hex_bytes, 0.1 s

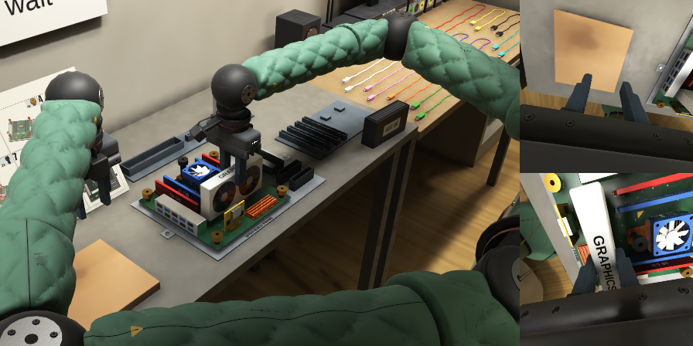R -34 721 1023, 0 100 -1, -77 0 64, 28. L -273 648 819, 1 100 0, 65 0 76, 42. Camera 823, 2 57 82, 100 -3 0

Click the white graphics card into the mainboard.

8027FD820800800800FFF7FC8017FC8008008009D3
